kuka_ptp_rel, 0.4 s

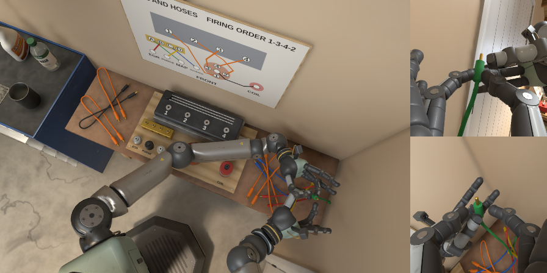R joints 139 17 -122 118 -58 -46 -62, 668 -45 415, 98 10 -18, 2 -91 -41, 26, tips 0 -23 145, 23 98 133, 0 21 146, -23 99 132. L joints 71 17 -73 48 30 73 -155, 688 -31 397, -16 -87 46, -97 24 10, 5, tips 0 11 143, 23 -78 145, 0 -11 146, -23 -81 144. Torso joints 700. Base. Camera 361 48 1309, 14 26 -96, 87 -50 0

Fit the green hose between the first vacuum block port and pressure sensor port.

R: PTP_REL {A1 -2.02, A2 -3.22, A3 2.06, A4 6.57, A5 -11.50, A6 -0.21, A7 28.96}
R: GRIP(26.3)
R: SET_index({index_x 0.0, index_y 2.0, index_z -2.6})
L: PTP_REL {A1 -0.74, A2 -0.32, A3 0.99, A4 -0.90, A5 -1.70, A6 -1.96, A7 2.01}
L: GRIP(0.0)
